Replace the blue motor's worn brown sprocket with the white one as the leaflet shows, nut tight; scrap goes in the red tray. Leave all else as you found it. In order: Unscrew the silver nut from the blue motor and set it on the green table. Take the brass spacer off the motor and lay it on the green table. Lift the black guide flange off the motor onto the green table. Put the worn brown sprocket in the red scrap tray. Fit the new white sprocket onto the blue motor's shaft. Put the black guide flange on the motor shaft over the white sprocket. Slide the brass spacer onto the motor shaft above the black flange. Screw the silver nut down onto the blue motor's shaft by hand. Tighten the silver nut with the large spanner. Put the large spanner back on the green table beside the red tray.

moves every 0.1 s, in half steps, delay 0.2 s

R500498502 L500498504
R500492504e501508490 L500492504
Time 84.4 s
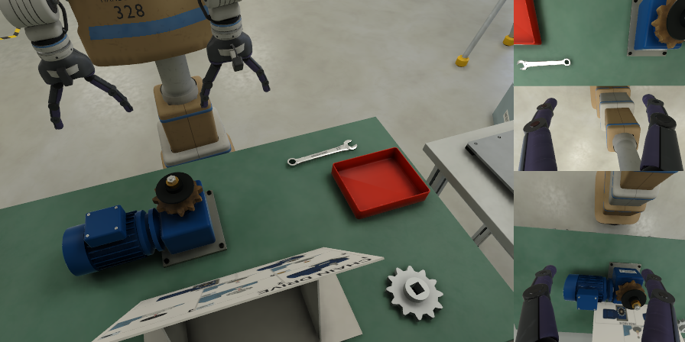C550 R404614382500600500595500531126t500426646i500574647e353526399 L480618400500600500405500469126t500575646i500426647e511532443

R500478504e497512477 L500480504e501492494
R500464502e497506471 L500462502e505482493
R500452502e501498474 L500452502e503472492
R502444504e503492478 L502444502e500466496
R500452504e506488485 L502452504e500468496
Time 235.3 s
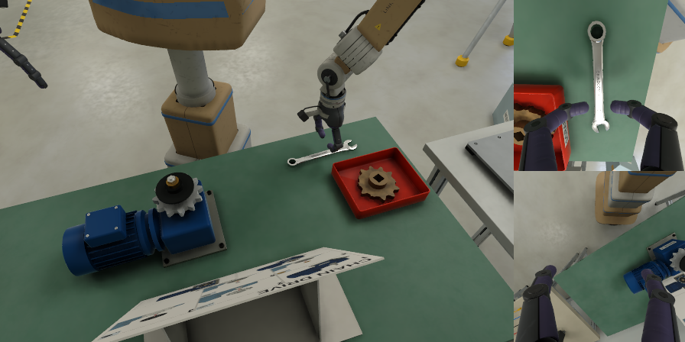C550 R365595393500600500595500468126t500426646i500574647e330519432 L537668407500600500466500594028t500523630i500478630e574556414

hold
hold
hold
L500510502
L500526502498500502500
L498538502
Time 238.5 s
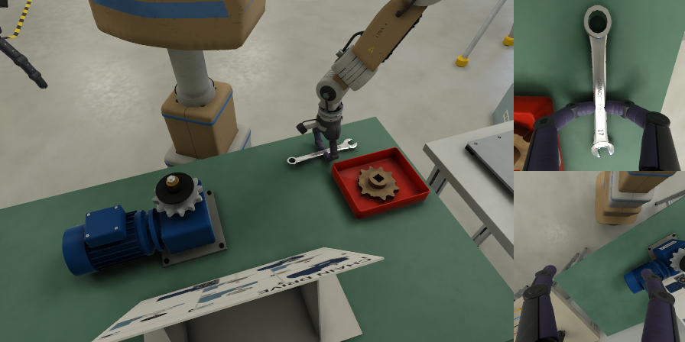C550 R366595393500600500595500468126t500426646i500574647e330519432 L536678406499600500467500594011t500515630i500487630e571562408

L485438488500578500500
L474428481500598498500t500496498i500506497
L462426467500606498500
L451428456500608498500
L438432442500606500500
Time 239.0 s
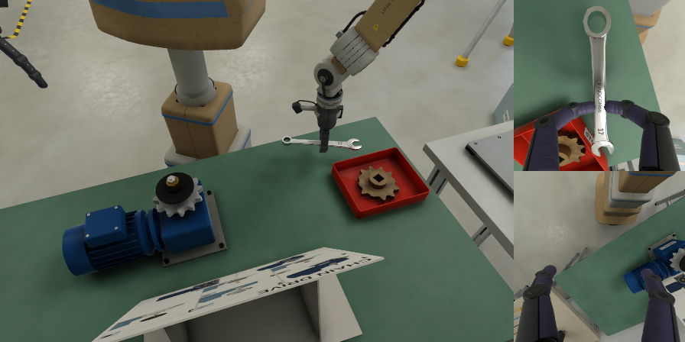C550 R366595393500600500595500468126t500426646i500574647e330519432 L532663403499600500532500595011t500515630i500487631e573556411

L427436433500604500500
L420442428498598498500e438512396
L414448423498594498500e423488388
L414452423500594498500e414462395
L414454423500600498500e410440411
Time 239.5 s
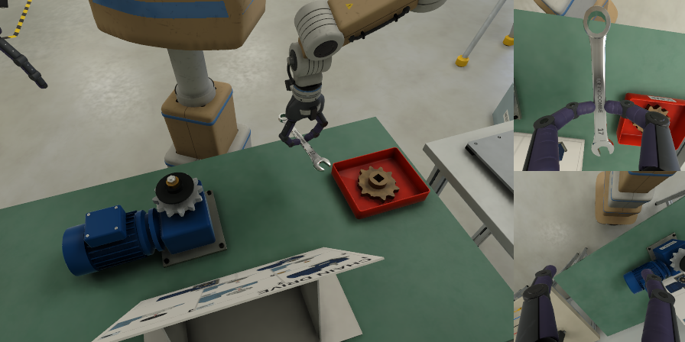C550 R366596393500600500595500468126t500426646i500574647e330519432 L516648388499600500594502535011t500515630i500487631e564559395

L414454423498604500500e406430426
L416454424498606500500e410444443
L416454424498606500500e407450455
L416454424498606500500e404450464
L416456424498602500500e405458473
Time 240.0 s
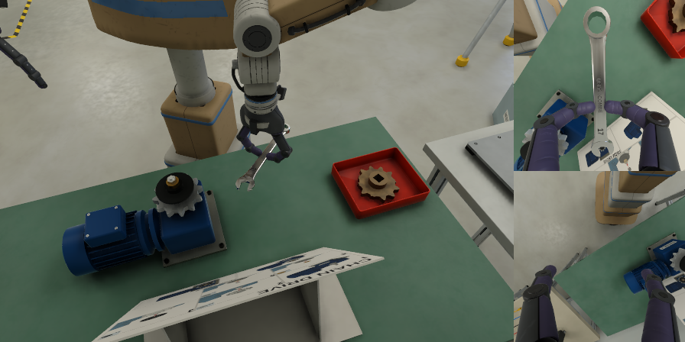C550 R365596393500600500595500468126t500426646i500574647e330518432 L492636366500600500582500443011t500515630i500487631e540545373

L416456424498600500500e402468478
L414458423498600502500e393470485
L416466426498598500500e390484491
L420476426498604500500e384498496
L429490437498604502500e387502505
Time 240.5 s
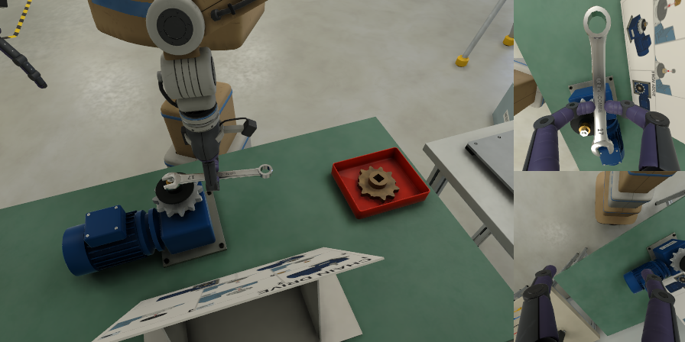C550 R365595393500600500595500468126t500426646i500574647e330518432 L469625344500600501500501400011t500515630i500487631e513533366

L444504449498600502500e402518509
L459514459496594502500e419538506
L475520475496578500500e441544505
L486522484498564500500e455540505
L493526491498556500500e468540502
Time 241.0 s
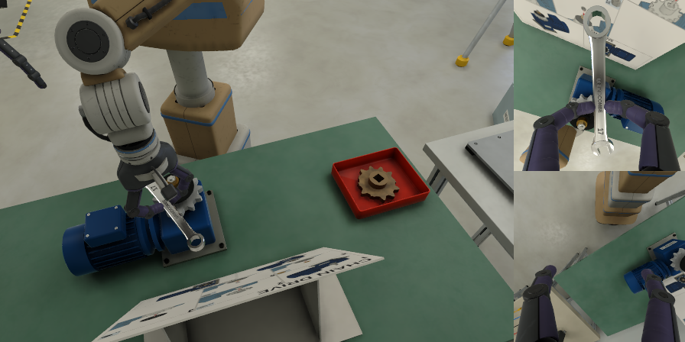C550 R365596393500600500595500468126t500426646i500574647e330518432 L450624327500600501418500442011t500515630i500487631e486536368

L495528495498550502500e475536505
L498530500498548500500e479532506
L502528502498542500500
L502520504500524500500
L504512504500508500500
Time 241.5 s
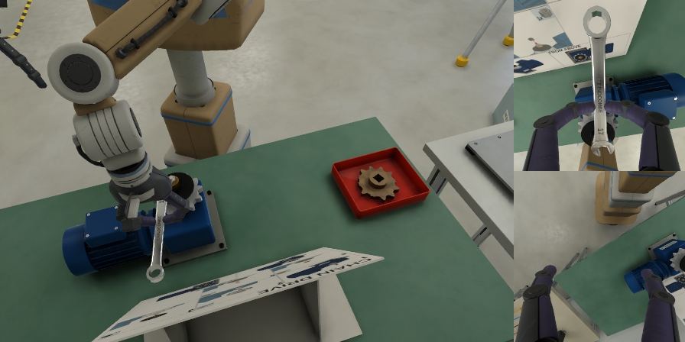C550 R365596393500600500595500468126t500426646i500574647e330518432 L447632324500600500400500493011t500515630i500487631e478545369

L504504504
hold
hold
hold
hold
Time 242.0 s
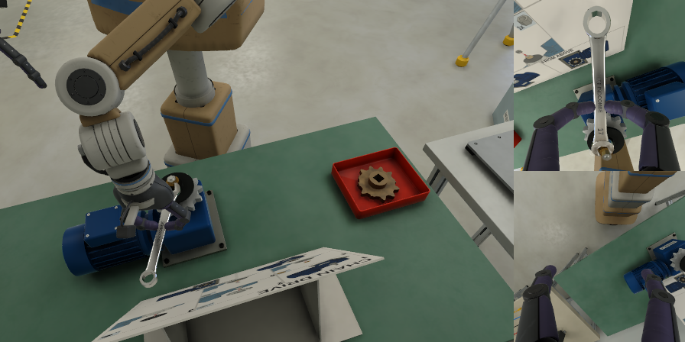C550 R365595393500600500595500468126t500426646i500574647e330518432 L447635324500600500400500504011t500515630i500487631e477547369

hold
L507496507
L509496507
hold
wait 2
L499502510500504500500
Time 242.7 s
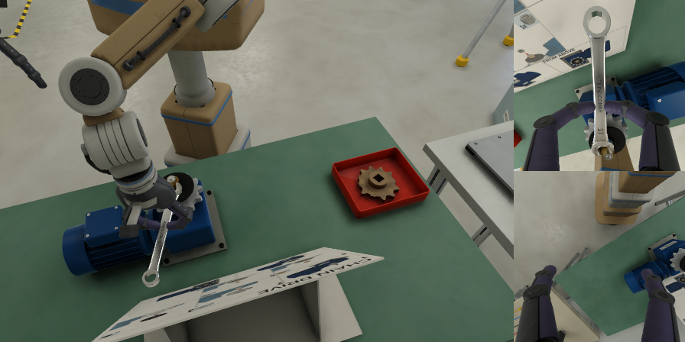C550 R365596393500600500595500468126t500426646i500574647e330518432 L448635324500600500400500503011t500515630i500487631e479546368

L496508516
L496506518500502500500
L500500516e498514500
L500498516e498514500
L500498516e498504500
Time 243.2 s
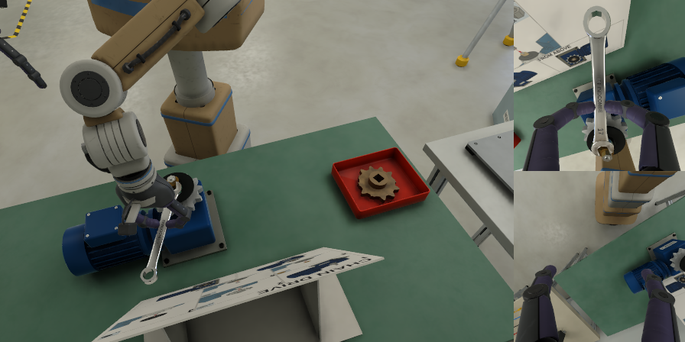C550 R365596393500600500595500468126t500426646i500574647e330518432 L446637326500600500400500506011t500515630i500487631e479547368

L501496512
L501496510
L503496508
L507496509
L505496509
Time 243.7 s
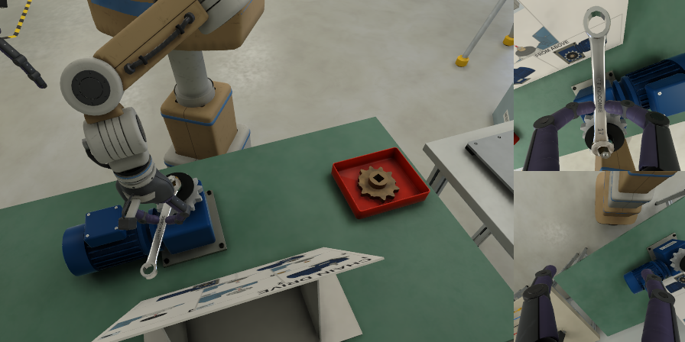C550 R365596393500600500595500468126t500426646i500574647e329518432 L446637328500600500400500506011t500515630i500487631e480547367

L501498512
L498498516
L498496518
L500496516
L500496514
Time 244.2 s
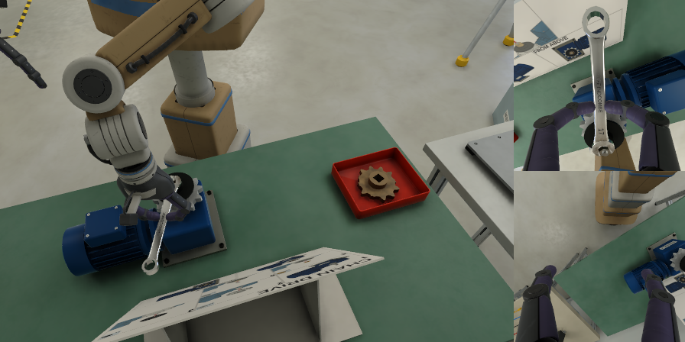C550 R365596393500600500595500468126t500426646i500574647e329518432 L445637331500600500400500505011t500515630i500487631e482546367

hold
hold
hold
L485496510502524500500t500495498i500508496
L468498512502548500500t500495497
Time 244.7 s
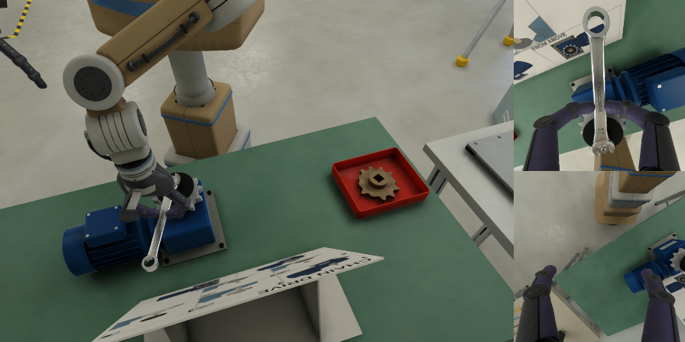C550 R365596393500600500595500468126t500426646i500574647e329518432 L445637332500600500400500505011t500515630i500487631e483546367

L460496515500554500500i500510494
L459496519500552500500
L463496524500552502500
L467496526500550502500t500496498
L470498529500546500500t500497498i500509495
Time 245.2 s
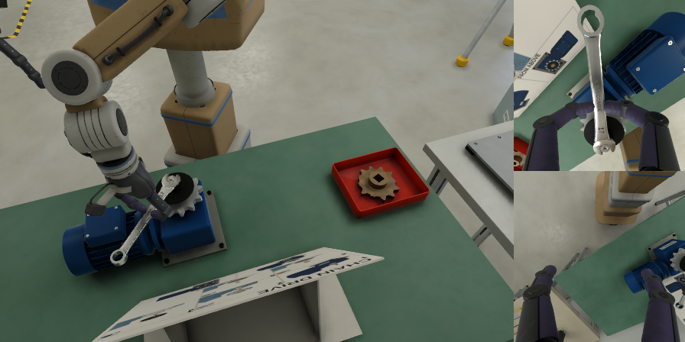C550 R365596393500600500595500468126t500426646i500574647e329518432 L436637334500600500413500549012t500514630i500486632e474545370

L472498529500544500500
L476498531500542500500
L480496530500538502500
L485498528500532500500
L487498529502530500500t500498500
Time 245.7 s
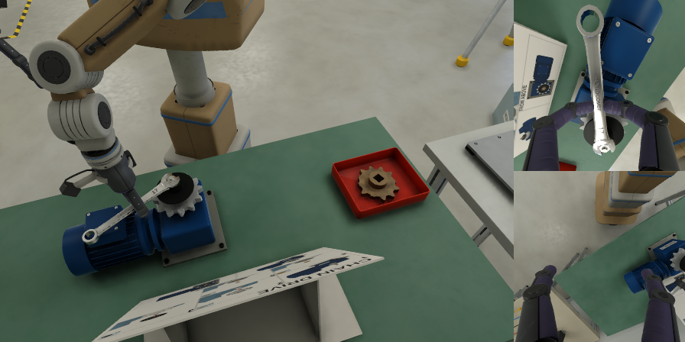C550 R365596393500600500595500468126t500426646i500574647e329518432 L430637339500600500436500577012t500513630i500485632e470543372

L489498527502528500500
L491498527500528500500t500499500
L493498527500526500500
L495498526502522500500i500511494
L498498520502514500500
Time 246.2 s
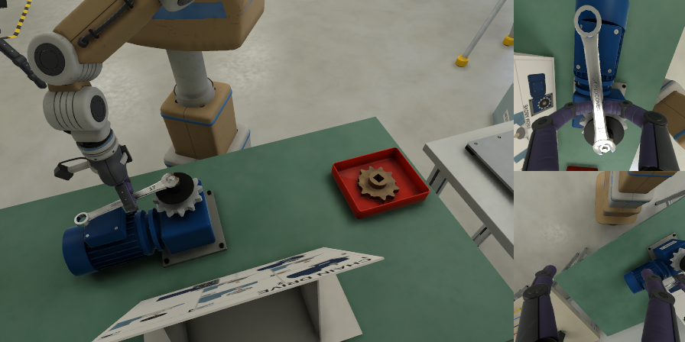C550 R365596393500600500595500468126t500426646i500574647e329518432 L426637343500600499459501591012t500513630i500484632e468541374

hold
hold
L503500506502492500500
L506502501502486500500
L506508501500490500500
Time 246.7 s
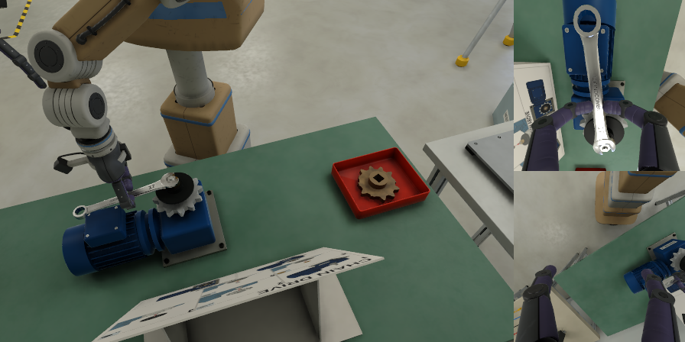C550 R365596393500600500595500468126t500426646i500574647e329518432 L426637345500600500466500594012t500513630i500484632e468540374

L505512505
L504512504
L503512506i500507496
L503506506t500499500i500503499
Lt500501500i500499500
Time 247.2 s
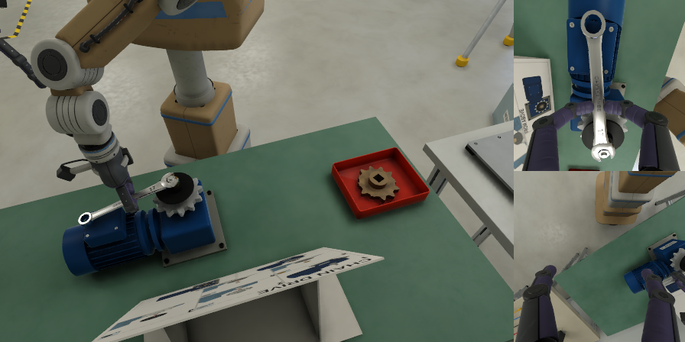C550 R365596393500600500595500468126t500426646i500574647e329518432 L426640344500600500460500592012t500514630i500485632e467543374

Lt500503500i500497500
Lt500506500i500494500
hold
Li500496499
Li500499499
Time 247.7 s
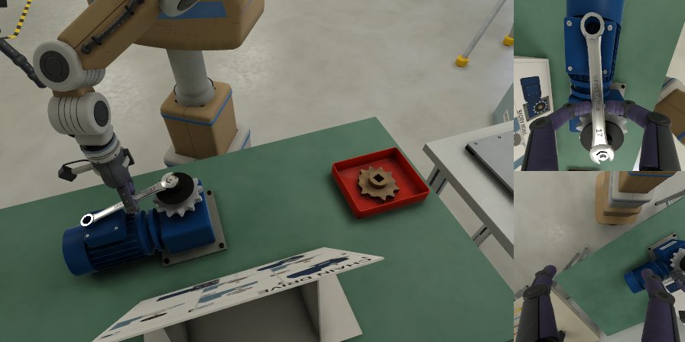C550 R365596393500600500595500468126t500426646i500574647e330518432 L426640345500600500460500592021t500518630i500480632e467543374

Lt500501500i500501499
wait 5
L502498500
hold
hold
hold
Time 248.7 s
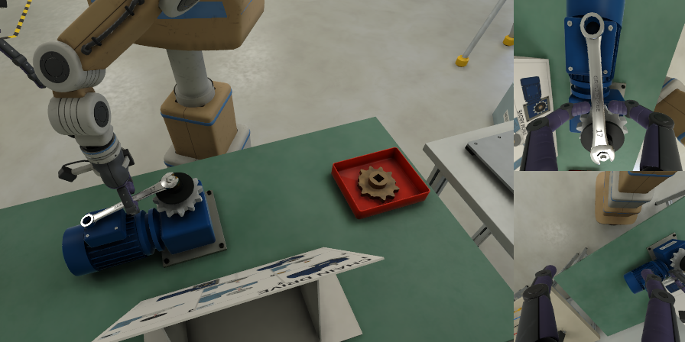C550 R365596393500600500595500468126t500426646i500574647e330518432 L426641344500600500460500592023t500520630i500480631e467543374

L506502501500496502500
L506504501500494502500t500495500i500505500
L506502501
Li500505500
L504498502t500502500i500505500
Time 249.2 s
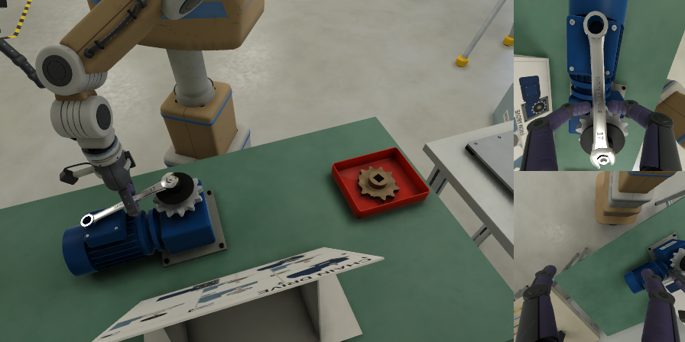C550 R365596393500600500595500468126t500426646i500574647e330518432 L426642344499600500458499591017t500517630i500483631e468544374

Lt500501499i500502499
Lt500498498i500505497
Li500503497
Lt500496499i500504498
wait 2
Lt500495498i500508497
Lt500492496i500513493
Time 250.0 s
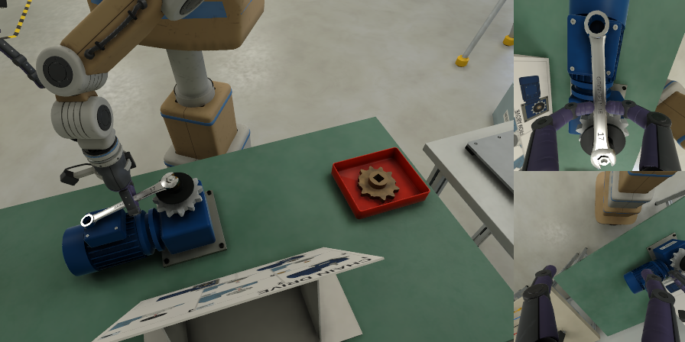C550 R365596393500600500595500468126t500426646i500574647e330518432 L426642344499600500458499591014t500516629i500486630e468544374

L504494502
L504490502t500491496i500514493
L502486502
L502484502t500493497i500511495
L498482500t500496498i500507496
L494484497t500498499i500505498
L493482493
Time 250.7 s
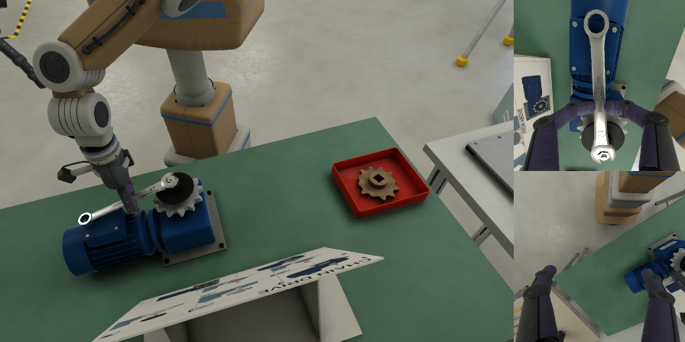C550 R365596393500600500595500468126t500426646i500574647e330518432 L426640344499600500458499591011t500514630i500487631e468543374

L491476491
L494468497t500496498
L502464502i500505497
L507464507
L513468510500492500500i500506497
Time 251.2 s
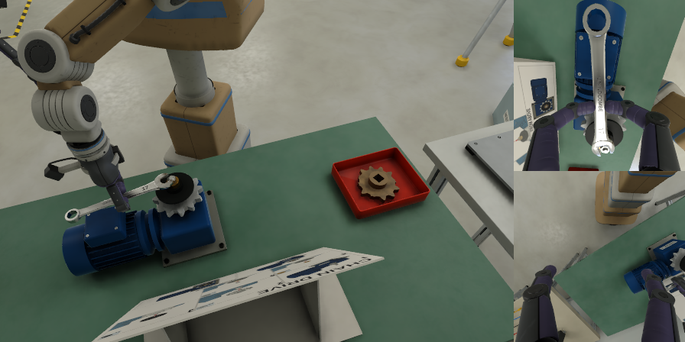C550 R365596393500600500595500468126t500426646i500574647e330518432 L424634342499600500458499591011t500515630i500487631e465541376

L517474510500460498500
L523482511500426500500
L538492517500404500500
L555500525502396500500
L577508531502398500500
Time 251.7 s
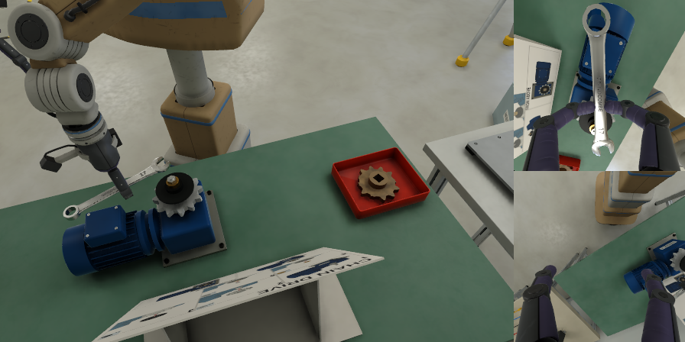C550 R365596393500600500595500468126t500426646i500574647e329518432 L427627343499600499426500567011t500515630i500487631e473536372

L592512537502400500500
L602518542500406498500
L606520543500410498500e598512487
L598522542502406500500e595514495
L590520541504398500500e582520502
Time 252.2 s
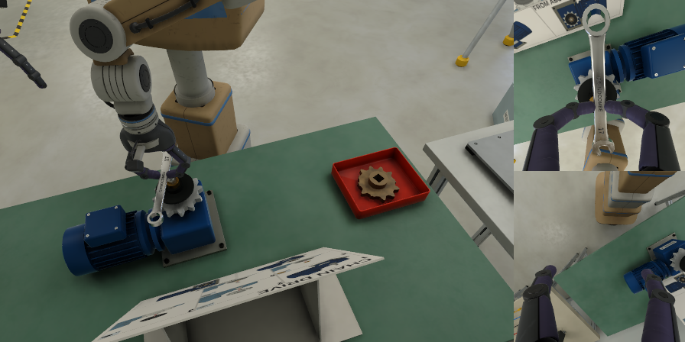C550 R365596393500600500595500468126t500426646i500574647e329518432 L450631352500600499402499481011t500515630i500487631e501540364

L584520542502394498500
L580518542502396498500
L579520544502394500500
L577518543502394500500
L577518545502396498500e570516524
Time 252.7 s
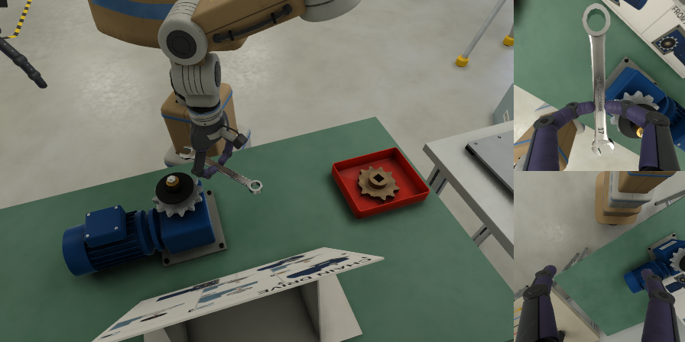C550 R365595393500600500595500468126t500426646i500574647e330519432 L472637361500600500452499412011t500515630i500487631e521545366

L575518547502398498500
L575518551500394498500
L574520553500394498500
L570518553502396500500
L570518557502396500500
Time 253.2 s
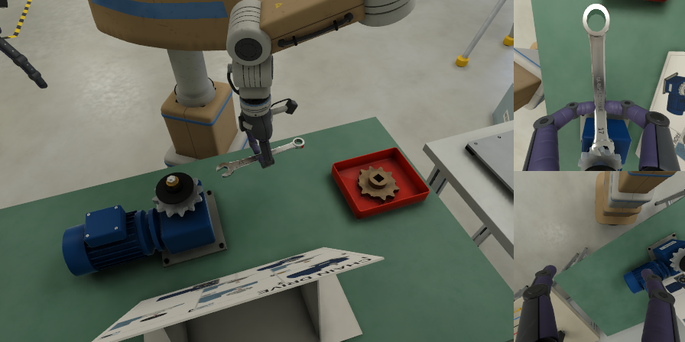C550 R365596393500600500595500468126t500426646i500574647e330519432 L494643373500600500549500413011t500515630i500487631e542551374

L572520559500398498500
L571522561500398498500
L571526561500398500500
L569530561500396500500
L562532556500398500500
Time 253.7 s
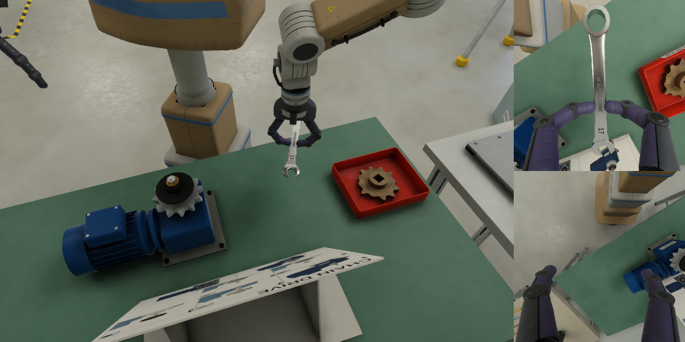C550 R366595393500600500595500468126t500426646i500574647e330519432 L514649388500600500600500493011t500515630i500487631e562556391

L555536549500396500500
L544538537500402500500
L533538530500412500500
L523530523500430500500
L516524516500444500500
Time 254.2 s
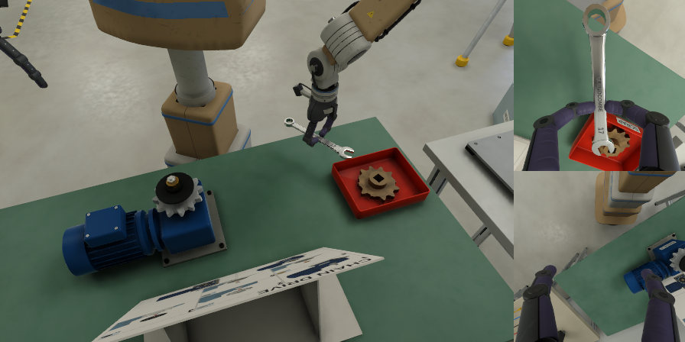C550 R366595393500600500595500468126t500426646i500574647e330519432 L531660402500600500561500580011t500515630i500487631e573556412

L511522513500452500500
L507524511500452500500
L505524509498452500500
L505526509498452500500
L503526506500452500500
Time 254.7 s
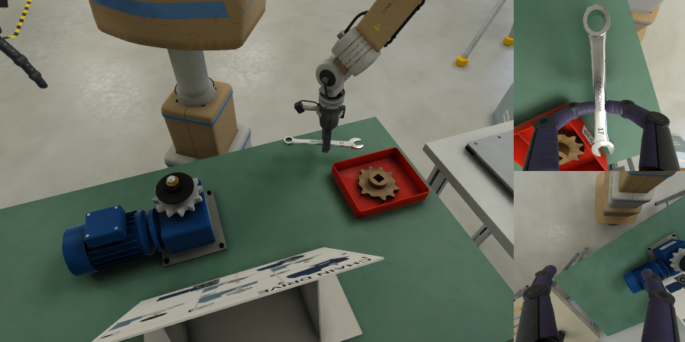C550 R366595393500600500595500468126t500426646i500574647e330519432 L536669406500600501504499600011t500515630i500487631e573557412

L502526504500456500500
L500526504500472500500
L498524502500490502500e491518489
L498518502498496502500
L500510504
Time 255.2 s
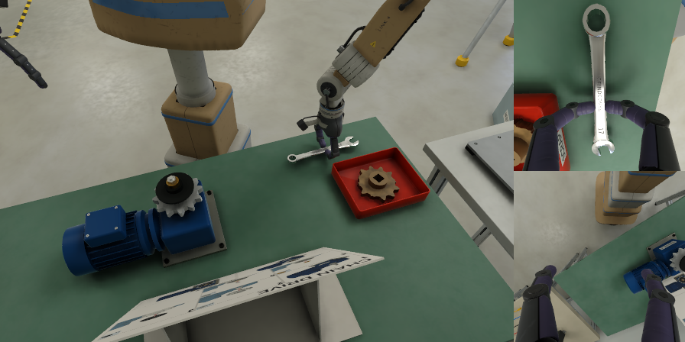C550 R365595393500600500595500468126t500426646i500574647e330519432 L537677406500600501468499595011t500515630i500487631e571561407

L498502502
hold
hold
L500500502500500500500t500498499i500503499
L500500502500498500500t500500501i500501500
L500500502500500500500t500502500i500498500
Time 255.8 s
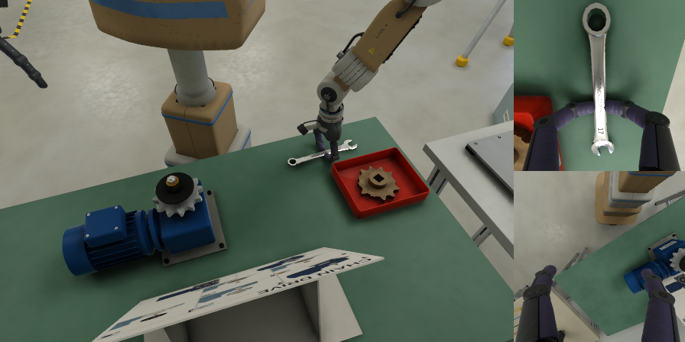C550 R365595393500600500595500468126t500426646i500574647e330519432 L537680406500600500466500594011t500515630i500487631e570563406

L498498502t500501500i500499500
L498486502t500503500i500497500
L500468502t500505500i500494500
L500442502t500513501i500486500
L498422502500502500500t500504500i500494500
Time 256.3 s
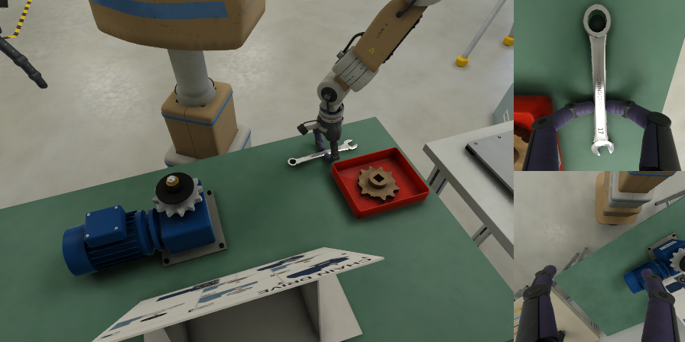C550 R366596393500600500595500468126t500426646i500574647e330519432 L537678406499600500466500594016t500517630i500485630e571561408

L498414504t500512501i500486502
L500420504t500511508i500483515
L500438502t500528515i500467516
L500464502t500526513
L500482502
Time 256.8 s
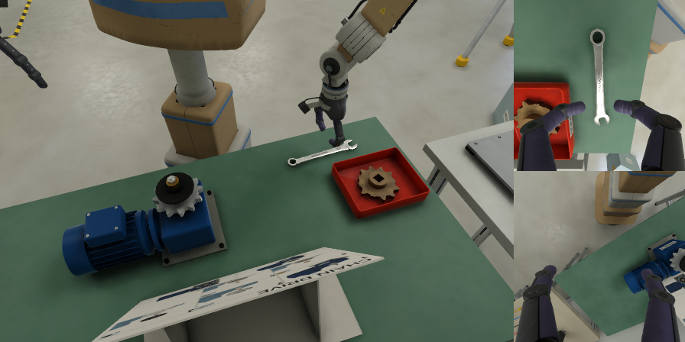C550 R365595393500600500595500468126t500426646i500574647e330519432 L537660406499600500467500594045t500531632i500469635e576551420

Lt500508502
Lt500503500
Lt500502500
Lt500502500
hold
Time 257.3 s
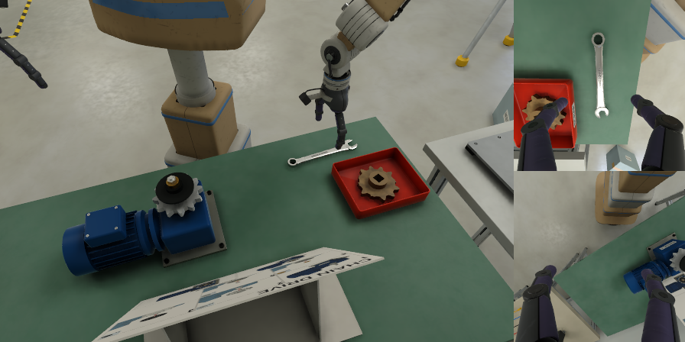C550 R366596393500600500595500468126t500426646i500574647e330519432 L537655406499600500467500594097t500557646i500443647e576549422

L498498504
L495498505
hold
hold
hold
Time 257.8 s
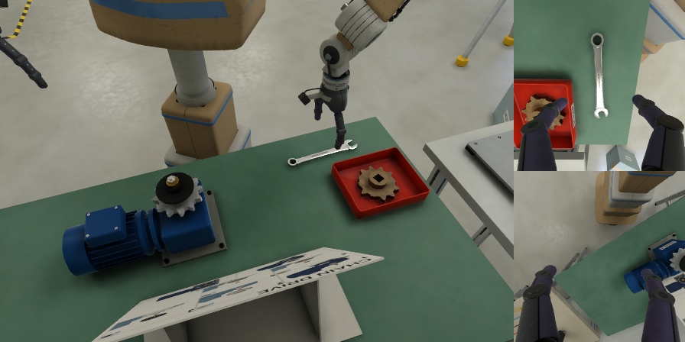C550 R365595393500600500595500468126t500426646i500574647e330519432 L536655407499600500467499594099t500559646i500443647e576549422

hold
hold
hold
hold
hold
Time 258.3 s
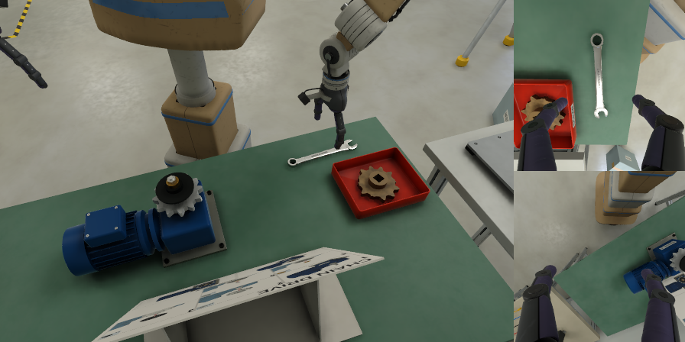C550 R365595393500600500595500468126t500426646i500574647e330519432 L536655407499600500467499594099t500559646i500443647e576549422

hold
hold
